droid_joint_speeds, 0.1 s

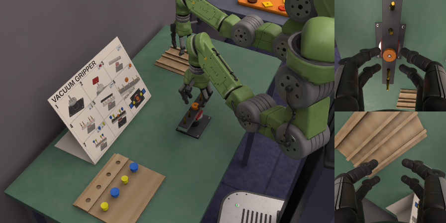R joints 25 5 65 32 135 127 -18, 527 -410 129, 0 0 -100, -61 79 0, 43, tips 18 -30 146, 18 29 146, -18 30 146, -18 -29 146. L joints -42 -14 73 49 53 -138 -96, 396 -91 135, 0 0 -100, 98 -19 0, 35, tips 19 26 146, 18 -26 147, -18 -26 146, -18 26 146. Torso joints 779. Base. Camera 227 949 1130, 18 -68 -71, -97 -26 0

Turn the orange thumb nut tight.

[0.00, 0.00, 0.00, 0.00, 0.00, 0.00, 0.00, 0.66, 0.000, 0.000, 0.000, 0.000, 0.000, 0.000, 0.000, 0.000, 0.000, 0.000, 0.000, 0.000, 0.02, -0.05, 0.28, -0.35, -0.15, 0.21, 1.52, 0.72, 0.000, 0.000, 0.000, 0.000, 0.000, 0.000, 0.000, 0.000, 0.000, 0.000, 0.000, 0.000, 0.000, 0.000, 0.000, 0.00]
